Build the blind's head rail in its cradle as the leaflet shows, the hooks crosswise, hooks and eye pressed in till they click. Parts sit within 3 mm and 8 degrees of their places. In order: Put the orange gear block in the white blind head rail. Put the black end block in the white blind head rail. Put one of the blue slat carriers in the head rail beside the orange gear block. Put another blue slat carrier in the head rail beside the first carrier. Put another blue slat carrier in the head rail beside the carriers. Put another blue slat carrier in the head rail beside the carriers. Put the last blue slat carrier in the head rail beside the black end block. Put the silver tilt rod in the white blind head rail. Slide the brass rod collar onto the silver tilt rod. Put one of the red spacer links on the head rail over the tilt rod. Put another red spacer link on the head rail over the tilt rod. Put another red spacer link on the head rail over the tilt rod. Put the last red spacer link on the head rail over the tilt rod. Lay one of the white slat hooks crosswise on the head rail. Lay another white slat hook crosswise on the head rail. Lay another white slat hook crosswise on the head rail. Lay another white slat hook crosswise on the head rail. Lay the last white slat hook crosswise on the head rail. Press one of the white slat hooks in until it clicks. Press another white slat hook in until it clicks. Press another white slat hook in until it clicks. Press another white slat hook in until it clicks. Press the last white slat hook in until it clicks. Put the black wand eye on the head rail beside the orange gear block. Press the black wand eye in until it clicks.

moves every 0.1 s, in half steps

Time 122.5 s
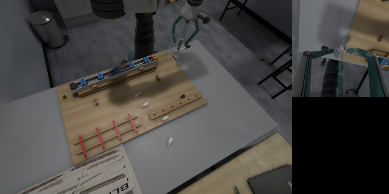C562 R544630403496600498403496477052t500468700i528516700m472516699e470552358

R587498545505450493500
R572520537503460492500
R551542529503472494500
R522552515502484496500
R501548504
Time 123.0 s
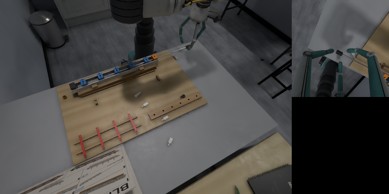C562 R555636409500600500410500456052t500468700i528516700m472516699e482556360

R485532494
R473516489
R462504483
R452500478
R441498470
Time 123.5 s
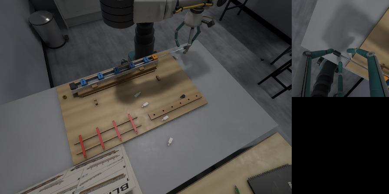C562 R549639406500600500411500455052t500467700i528516700m472516699e476559358

R434498467e419494490
R430498465
R430498465
R428498465
R428498463
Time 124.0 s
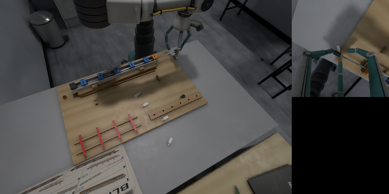C562 R535639399501600500411501455052t500467700i528516700m472516699e459558356

R428498463
R430498465
R430498465
R430498465
R436498468
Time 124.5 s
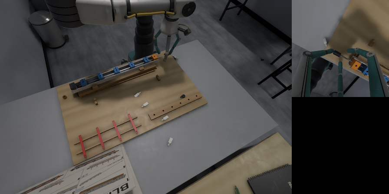C562 R521639391501600500411501455052t500468700i528516700m472516699e441559358

R443498473
R456498478
R468498486e456496513
R477498489
R481498492
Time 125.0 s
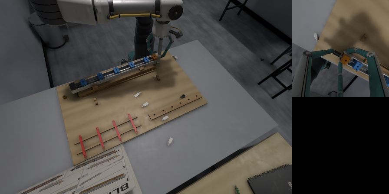C562 R513639387500600500411500455052t500467700i528516700m472516699e429559360

hold
R492498499
hold
hold
hold
R503480504
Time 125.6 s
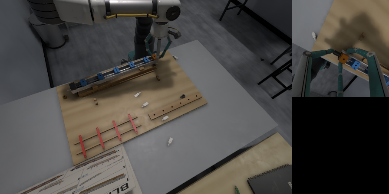C562 R511639386500600500411500455052t500467700i528516700m472516699e427559361

R505462505
R507448505
R505446505
R505460505
hold
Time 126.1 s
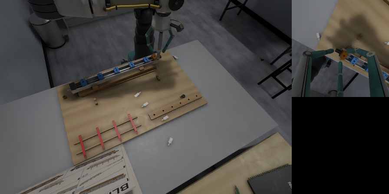C562 R512631387500600500411500455052t500468700i528516700m472516699e428555361

hold
hold
hold
R481490494496506499500t500503500i497498500m502499500
R458482485494514497500t500509500i492496500m507496500
R425474470491526493500t500512500i490494500m510494500
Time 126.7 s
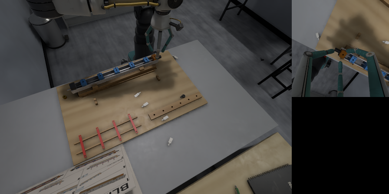C562 R510629386500600499409500458045t500471700i525514700m475515699e425555362

R398468461489534489500t500503499i496498499m504498499e352504572
R381468453490540487500t500507498i490494497m509495498e324508597
R372470447490542485500t500502500i498499500m502499500
R370478447490544485500t500504500i496498500m504498500
R368484445490544485500t500499501i503501501m499501501
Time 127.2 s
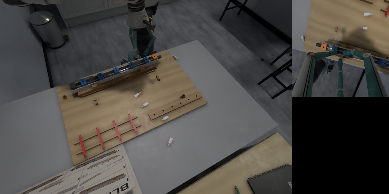C562 R489624376509599491402507482025t500481699i516509699m484510699e394557380

R368490445490544485500
R366496445490544483500i502501501
R366500445492544483500
R366504445492544481500e407544674
R364506444492542481500e428544668
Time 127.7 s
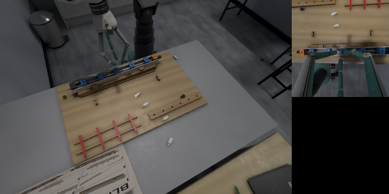C562 R463623364517597482402519510027t500480699i518510700m483510699e370564412

R366508445493542479500e445542660
R366508445495542479500e459538644
R366512447495542477500e476534628
R366518445495542477500e484530613
R368524445495542475500e489528601
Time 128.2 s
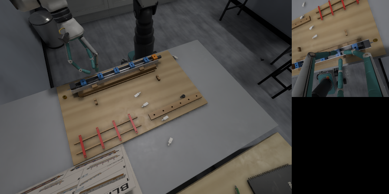C562 R437626352525593473413534536027t500480699i518510700m483510699e362572440

R368530445497542475500e496530580
R370536447497540473500e500528564
R374542448499540474500e502532547
R383542451499536476500
R402540461499532480500
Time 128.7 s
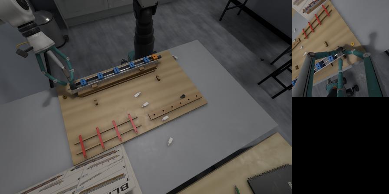C562 R412632341533588464433548557027t500480699i518510700m483510699e362577452

R425532470498524484500
R454520484499516490500
R477508493
hold
hold
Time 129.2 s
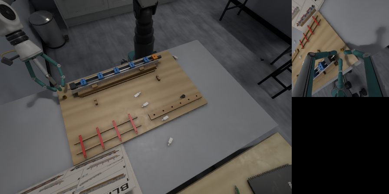C562 R402637337535585460444553564027t500480699i518510700m483510699e362579454

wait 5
R504496502
hold
hold
R502496502
hold
hold
R503508492
R508520481
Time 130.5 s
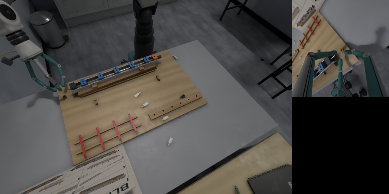C562 R402637337535585460444553564027t500480699i518510700m483510699e362579454

R511534473e502506466
R514538472e504510468
R515538476
R516532482
R511522491
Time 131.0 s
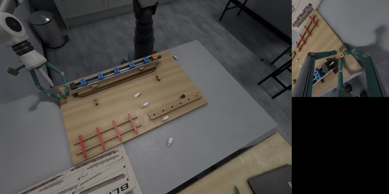C562 R405644331535585461444553564027t500480699i518510700m483510699e362580448

hold
hold
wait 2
Ri500501500
Rt500505500i495498500m504498500
Rt500510500m508495500
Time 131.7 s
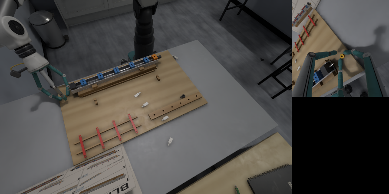C562 R405646330535585460444553564025t500481699i516509699m484510699e363579447

Rt500505500m503498500
Rt500505500i496498500m503498500
Rt500502499i495498499m503498499
Rt500506498i491495497m509495497
Rt500508496i487493494m514493494
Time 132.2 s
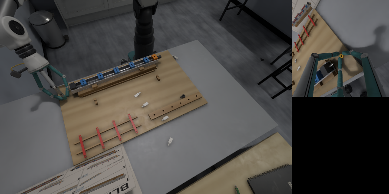C562 R405646330535585460444553564011t500491698i512506699m488505699e363579447

Rt500507497i487494494
hold
Rt500501500
R502486502i487497496m513497496
R502468502
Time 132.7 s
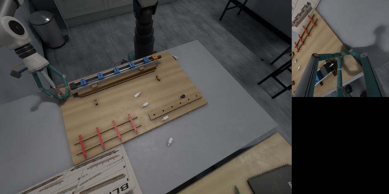C562 R405646330535585460444553564006t500495696i511503698m489503698e363579447

R502454502507506495500
R500450500520518484500
R498460500535534476500
R496474498550546468500e505484442
R496482498559554465500i486498495m514498495
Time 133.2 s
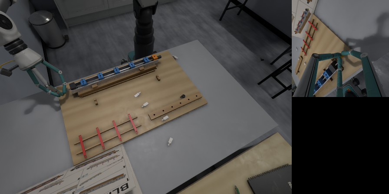C562 R405639331539586468459548578006t500495696i512503698m489503698e362576443

R496488498565558466500
R496490498569560468500
R496492498570560473500
R496492498571560477500
R496492498573558479500
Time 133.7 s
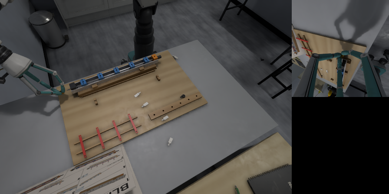C562 R405637331550586490503510599006t500495696i512503698m489503698e364571429

R496494498575558483500
R496494498576556486500
R498494498576556489500
R498494498577554494500
R498494498579554496500
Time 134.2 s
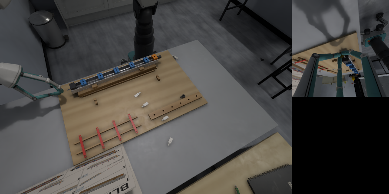C562 R404636332559580512538459583006t500495696i512503698m489503698e370567413

R498496498581552500500
R498498500578548502500
R500502500572542505500i485499495
R504510502556532505500m515498495
R507524505536520505500i485498495
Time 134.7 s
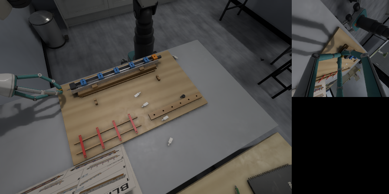C562 R404636332566569530558428538006t500495696i511504698m489503698e379568397

R507528507m515499495
hold
hold
R503502506500500500500i486498495
hold
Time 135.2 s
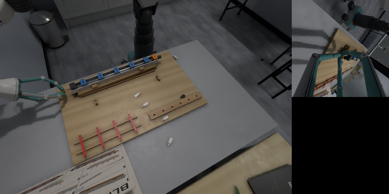C562 R405640332567567533560426530006t500495696i511504698m489504698e381569394

hold
Ri485497495
R505494507500498498500m515498495
R511492509502498496500
R517492512502496496500i485498495
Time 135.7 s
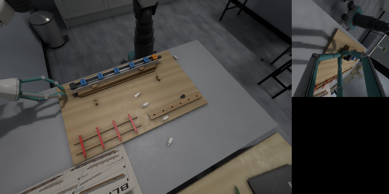C562 R405640333567566534559425530006t500496696i512504698m489504698e381569394

R521494513
R519494512t500500501
hold
hold
R505496507t500500499
